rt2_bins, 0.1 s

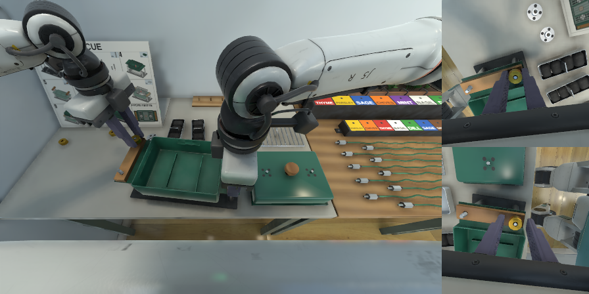R 288 -30 944, 0 0 -100, -99 10 0, 44. L 418 244 942, 0 0 -100, 96 -26 0, 26. Base. Head 0 55. Camera 142 0 1293, 57 0 -82, 0 -100 0

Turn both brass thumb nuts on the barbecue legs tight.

0 128 128 128 128 128 128 214 128 128 128 128 128 128 255 128 128 128 128 128
